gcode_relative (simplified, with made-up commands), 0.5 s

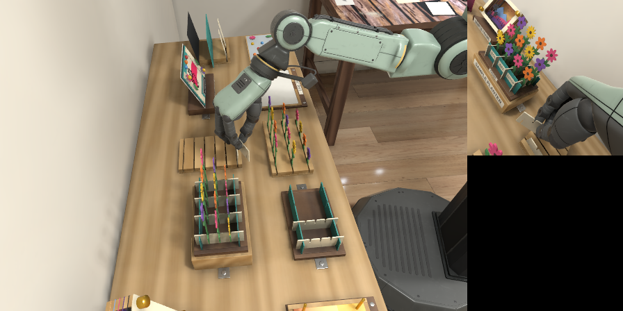R 661 186 107, 5 3 -100, 77 64 6, 0, tips 20 48 148, 32 63 150, 9 64 150, -14 50 68. Base. Camera 532 702 658, 18 -63 -75, -98 -21 -6

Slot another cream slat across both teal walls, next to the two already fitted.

G91 G1 X-52.9 Y41.1 Z10.9 A0.2 B0.0 C20.0 S0.0
